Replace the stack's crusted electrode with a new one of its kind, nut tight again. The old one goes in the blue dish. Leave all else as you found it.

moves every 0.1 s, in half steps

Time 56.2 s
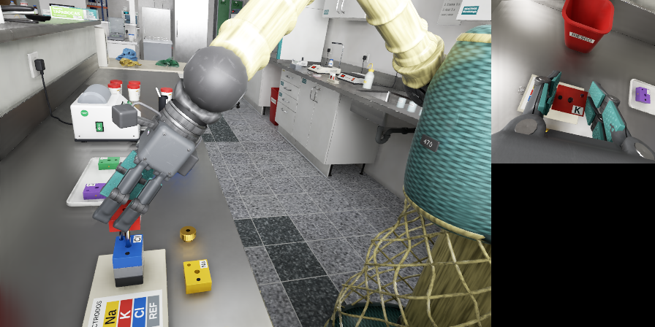C525 R459567352443581485475500597053e552459445

R500510500
R500510500
R500510500
R500510500
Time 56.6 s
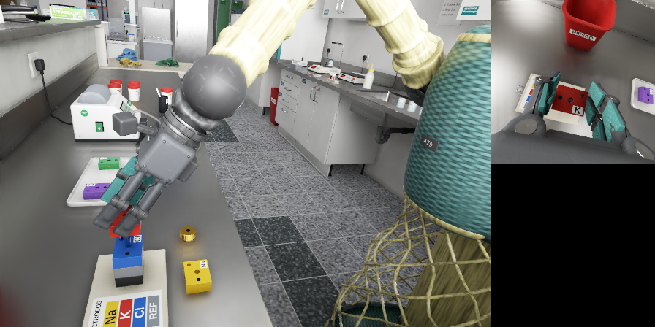C525 R459569352443581485475500597053e552460444

R502510501
R502514501e492510503
R500516500e491512505
R500500500e503498497
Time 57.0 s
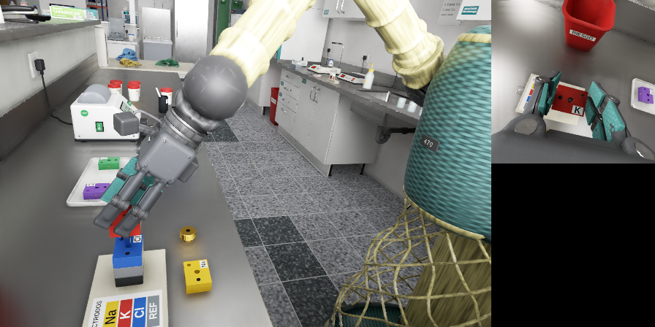C525 R459569352443581485475500597053e551461445

Re505496494
hold
hold
hold
